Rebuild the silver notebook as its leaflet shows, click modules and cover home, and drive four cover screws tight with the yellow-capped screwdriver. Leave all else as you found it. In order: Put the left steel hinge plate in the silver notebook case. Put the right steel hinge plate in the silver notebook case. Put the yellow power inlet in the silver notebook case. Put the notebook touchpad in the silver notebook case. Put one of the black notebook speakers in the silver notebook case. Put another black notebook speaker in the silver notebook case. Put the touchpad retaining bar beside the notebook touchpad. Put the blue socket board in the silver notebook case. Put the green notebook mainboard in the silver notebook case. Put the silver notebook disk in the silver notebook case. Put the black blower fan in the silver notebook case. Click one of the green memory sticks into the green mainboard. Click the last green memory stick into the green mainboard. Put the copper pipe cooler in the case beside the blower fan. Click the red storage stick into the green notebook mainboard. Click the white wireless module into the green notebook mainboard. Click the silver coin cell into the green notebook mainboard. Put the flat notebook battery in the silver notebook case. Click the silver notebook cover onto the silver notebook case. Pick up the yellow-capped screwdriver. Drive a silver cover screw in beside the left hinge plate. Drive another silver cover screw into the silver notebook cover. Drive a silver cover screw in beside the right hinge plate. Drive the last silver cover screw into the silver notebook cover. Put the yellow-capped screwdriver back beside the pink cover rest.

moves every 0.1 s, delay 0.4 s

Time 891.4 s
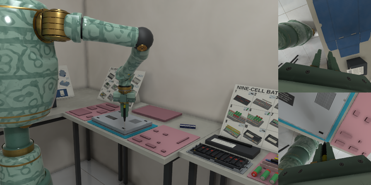C513 R481598539500600502599501489012e502498485 L309579586500600500475500597022e250492559

hold
R500500500500487500500
R500501500500475500500
R499502500500470500500
R499501500500475499500
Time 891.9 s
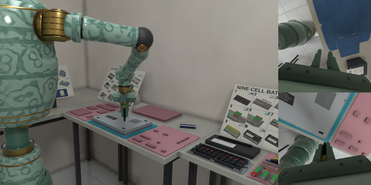C513 R481598539499600502600501491012e502499485 L309579586500600500475500597022e250492559

R500500499500506499500
R500500499500540500500e500497502
R501500499500558500500
R501500499501560500500
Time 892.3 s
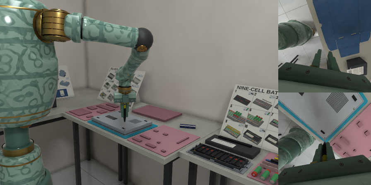C513 R481598540499600501597500526012e502499485 L309579586500600500475500597022e250492559

R500500499501561500500
R500500499501561500500
R500500499501560501500e500498502
R500500499501561501500
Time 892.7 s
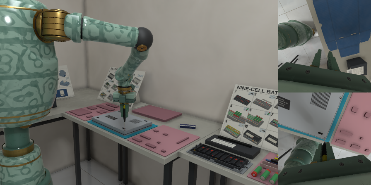C513 R481598539501600502585500447012e502499485 L309579586500600500475500597022e250492559

R500500499500561501500
R500500499500561501500
R500500499500561501500
R499500499499561501500e499498504
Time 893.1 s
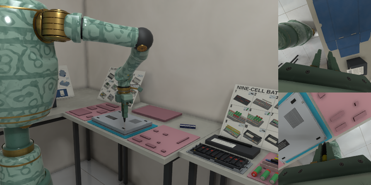C513 R481598539501600502513501401012e502499485 L309579586500600500475500597022e250492559

R499500500499560500500
R499500500500560500500
R499500500500560500500
R499500500500561500500e500497502
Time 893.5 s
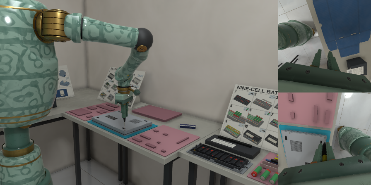C513 R481598539501600500439500421012e502499486 L309579586500600500475500597022e250492559

R499499500500561500500
R499499500501561499500
R499500501501561500500
R499500500501561500500
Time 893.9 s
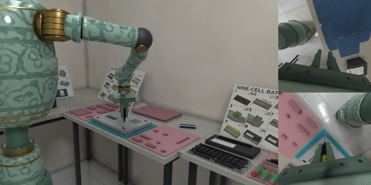C513 R480598539500600498400501508012e501499487 L309579586500600500475500597022e250492559

R500500500501561501500e500498501
R500500500501560501500
R501499501501560500500
R500499500501557500500
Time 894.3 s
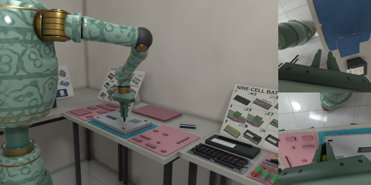C513 R480599539499600498444501583012e502499487 L309579586500600500475500597022e250492559

R500500500500536500500
R500500500500514501500
hold
hold
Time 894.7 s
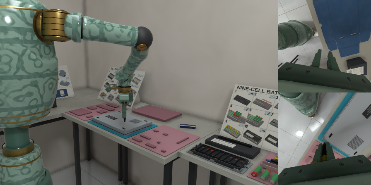C513 R480598539499600500523500597012e502498486 L309579586500600500475500597022e250492559

hold
hold
hold
R500499499500475499500
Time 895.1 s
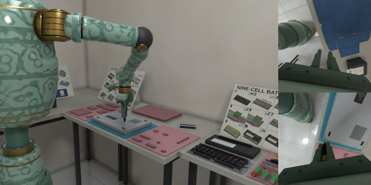C513 R480598539498600500528500596012e502498486 L309579586500600500475500597022e250492559

R500498499500451499500e500498501
R500497499499440500500
R500497500499444500500
R500498500499464500500
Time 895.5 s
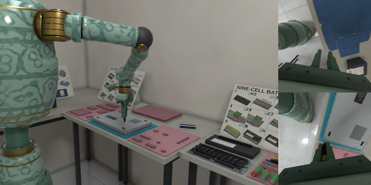C513 R480598539498600500515500599012e502498486 L309579586500600500475500597022e250492559

hold
R500500500500498500500
hold
hold
